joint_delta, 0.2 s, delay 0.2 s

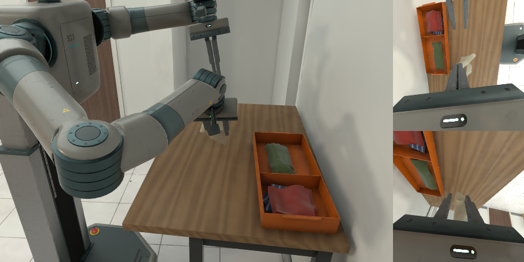R joints 72 44 -77 114 90 -57 -26, 564 -51 198, 7 64 -77, -100 1 -8, 40. L joints 93 36 -73 121 -90 96 1, 543 111 337, 21 -14 -97, -97 -13 -19, 2. Torso joints 773. Base. Camera 615 -899 625, -12 88 -45, 99 14 -1

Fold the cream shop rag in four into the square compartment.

L499498500497502501474498 B500500500
